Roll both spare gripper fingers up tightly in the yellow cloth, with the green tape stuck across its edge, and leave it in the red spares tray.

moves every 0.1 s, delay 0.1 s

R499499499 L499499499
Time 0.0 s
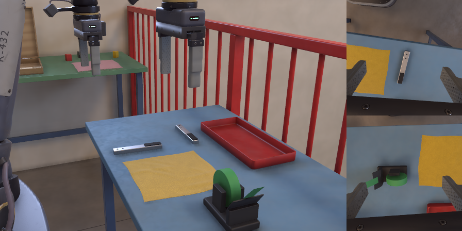C519 R502546420500600500456500590110e454486358 L444556486500600500456500590110e375487451

B501505496
B504518488
R499500500 B509534478
B512543471
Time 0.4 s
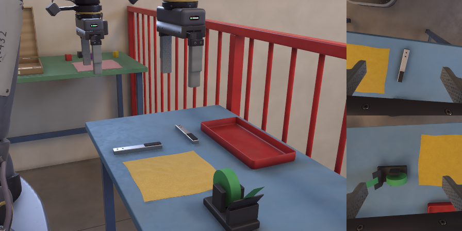C519 R502545422500600500458500591110e453486361 L446556489500600500458500591110e375487455

B512545469
B509537475
B506524484
B506510495
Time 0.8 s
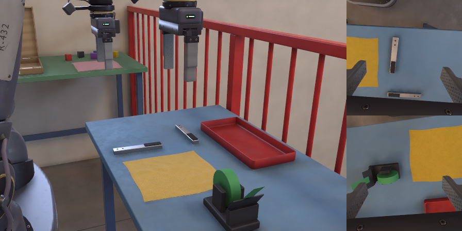C519 R502546433500600499465501594110e448486374 L451556504500600499465501594110e379487474

B514510499
B526518500
B534525500
B536526501
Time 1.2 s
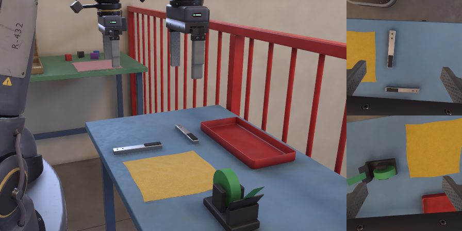C519 R507545438500600500466500594110e451486381 L457556510500600500466500594110e383487482

L500500500 B530521500
B517511500
hold
hold
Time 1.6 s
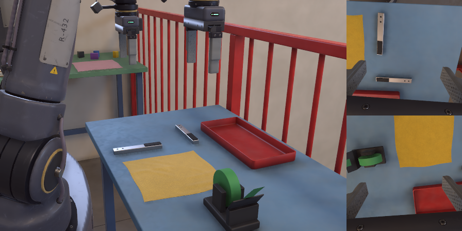C519 R515546450500600499466501594110e460486393 L465557522499600499466500594110e391487494

hold
hold
hold
hold
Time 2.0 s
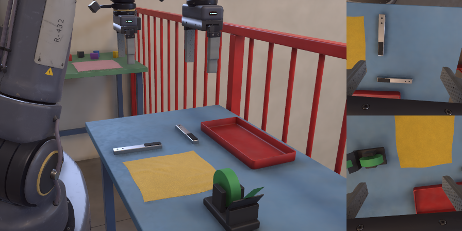C519 R514546449500600500466500594110e460486393 L464556521500600500466500594110e391487494

hold
R499503496500494500500 L500508495500500500470
R499507493500486500500 L502520491
R499511490500478500500 L504534486
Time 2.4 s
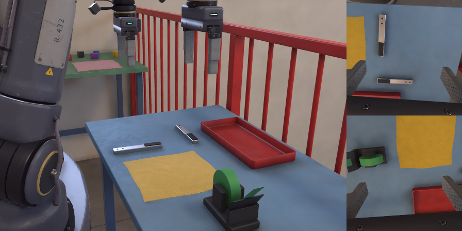C519 R514547449500600499460500592110e460486393 L464559520500600500466500594110e391487494

R498513487501472500500 L504544482500501500500
R499515485500469500500 L505552478
R498515485500468500500 L505557476501501499500
R498516486500468500500 L506559476
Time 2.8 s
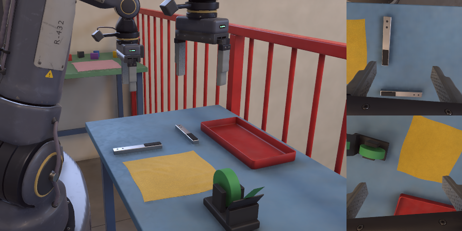C519 R514553444500600500427500569110e461486387 L466578513499600500466500594080e396487496

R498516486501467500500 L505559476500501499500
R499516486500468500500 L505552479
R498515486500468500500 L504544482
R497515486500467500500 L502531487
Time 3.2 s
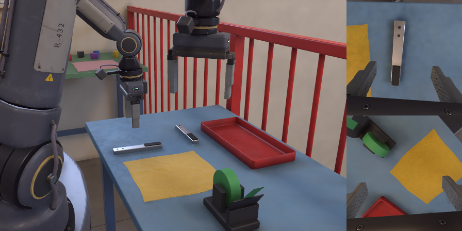C519 R514560438500600500404500528110e463485381 L469602504500600500467500595080e411488501

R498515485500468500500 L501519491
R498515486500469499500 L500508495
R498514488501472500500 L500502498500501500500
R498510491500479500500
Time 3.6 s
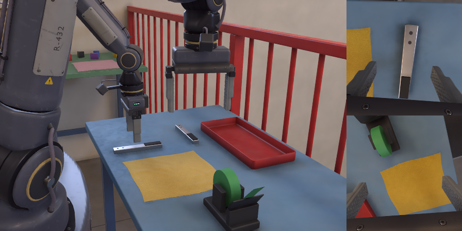C519 R513566433500600500402500482110e464485376 L470609501500600500468500595080e419490503

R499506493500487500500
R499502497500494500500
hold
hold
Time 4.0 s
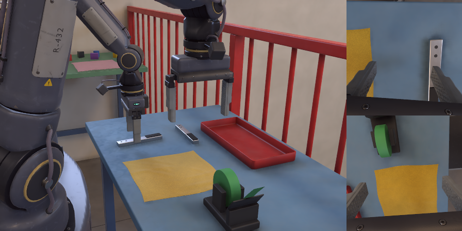C519 R513569431500600500406500466110e465485374 L470609501500600500468500595080e419490503

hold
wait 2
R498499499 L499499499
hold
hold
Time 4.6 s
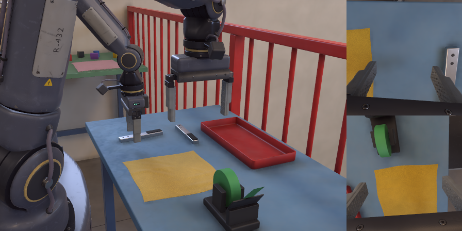C519 R513569431500600500406500466110e465485374 L470609501500600500468500595080e419490503

hold
L499499508500498500500
L500499518500496500500
L500499530500494500500
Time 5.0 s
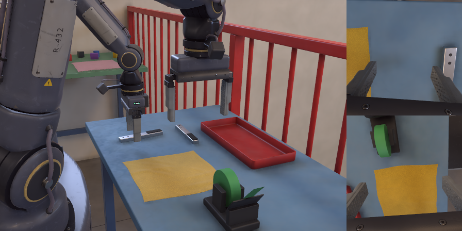C519 R513569431500600500406500466110e465485374 L469609503500600500467500594080e419490503

L501500537500493500500
L501500540501493500500
L501500536501493500500
L501499528500494499500
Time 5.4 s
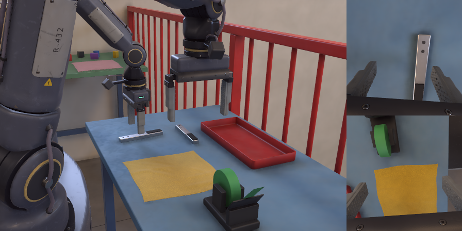C519 R513569431500600500406500466110e465485374 L470609518500600500458500591080e419492506

L500499519500496499500
L499499510
hold
hold
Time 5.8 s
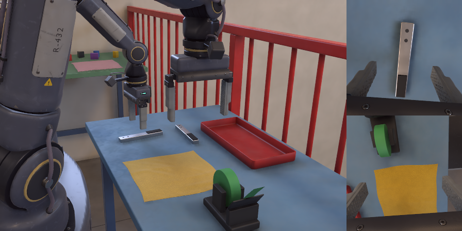C519 R513569431500600500406500466110e465485373 L470609525500600500453501588080e419493508

hold
L503506500
L507513502
L507518503
L504519501
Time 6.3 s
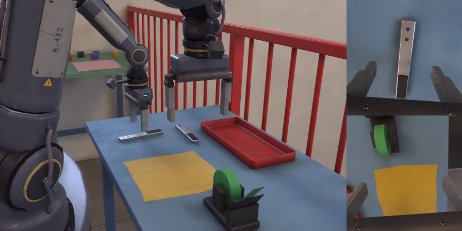C519 R512569431500600500406500466110e465485374 L472612526500600500453500588080e422494509

L502517500
R499499498 L500514499
L499508500
hold
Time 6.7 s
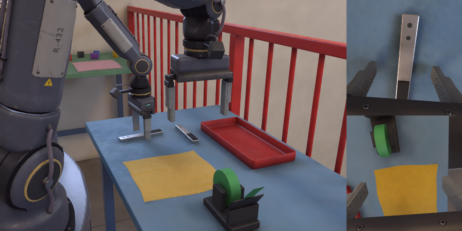C519 R513569431500600500406500466110e465485373 L473619526500600500453500588080e428498512

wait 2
L500499499500500500460
L500499499500500500460
L499499499500500500460
L499499499
hold
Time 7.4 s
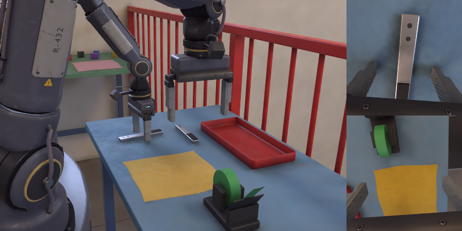C519 R513569431500600500406500466110e465485373 L473620526500600500453500588080e429498512

L500499499500500500460
L499499499500500500460
L499499499500500500460
hold
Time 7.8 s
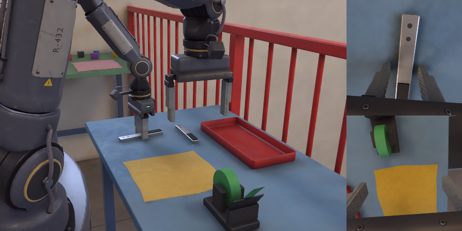C519 R513569431500600500406500466110e465485373 L473620526500600500453500588040e429498512

hold
hold
hold
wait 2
L500489499
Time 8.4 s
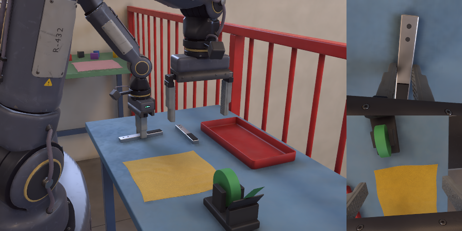C519 R513569431500600500406500466110e465485373 L473620526500600500453500588022e428498512

L500479499501501500500
L503473501501507500500
L506476502500514500500
L508483503500521500500
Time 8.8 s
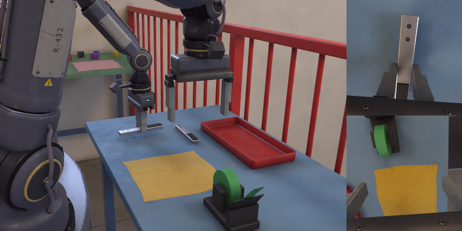C519 R513569430500600500406500466110e465485373 L474613527500600500457500590022e424495510

L508489504500526500500
L509493504500529500500
L510494504500530500500
L510495504500530500500
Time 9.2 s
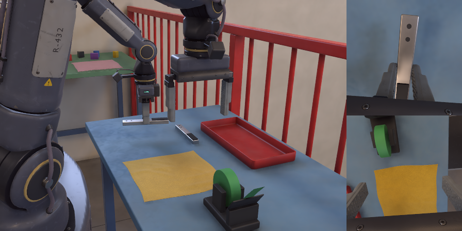C519 R513569431500600500406500466110e465485373 L477608528500600500491500600022e423496511

L510495504500529500500
L510494504501530500500
L510494504501530500500
L510495504500529500500
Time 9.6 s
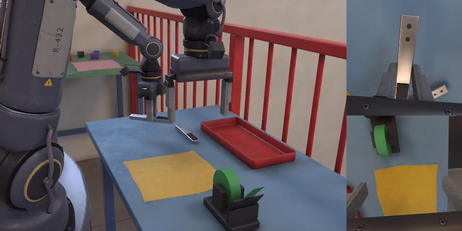C519 R513569431500600500406500466110e465485373 L482606530500600500535500594022e424497513

L510495504500530500500
L511494504500531499500
L511494504500530499500
L509494504500528500500
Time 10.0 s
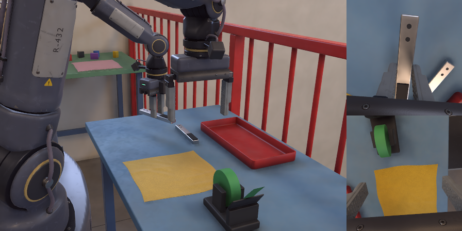C519 R513569431500600500406500466110e465485373 L487604533500600500571500571022e425500516

L508495504500524500500
L506496502500518500500
L503498501501512500500
L501498500
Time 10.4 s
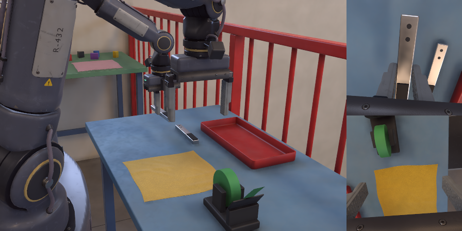C519 R513569431500600500406500466110e465485373 L490603534500600500591500542022e426502518

hold
L500498499500500500500
hold
L499499499
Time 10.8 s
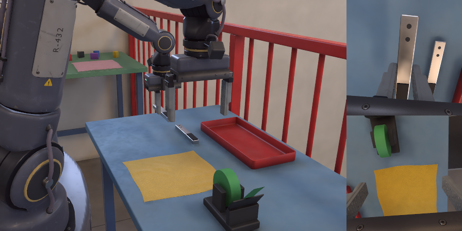C519 R513569431500600500406500466110e465485373 L491602535500600501593500537022e426502519

L500500498
L505506495
L511513490
L518520486
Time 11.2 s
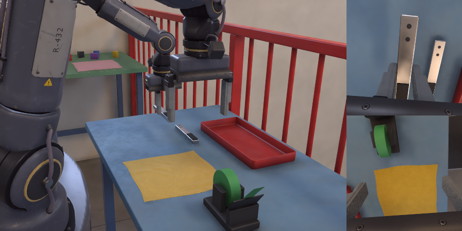C519 R513569431500600500406500466110e465485373 L492603534500600500593500537022e427502519

L521523484
L518524486500499500500
L512521491
L504518495
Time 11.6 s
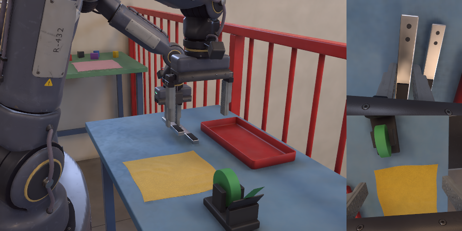C519 R513569431500600500406500466110e465485373 L500613528499600500593500538022e437508520

L501516498500500499514
L499509499500500499508
L499503499
L499499499500500500500
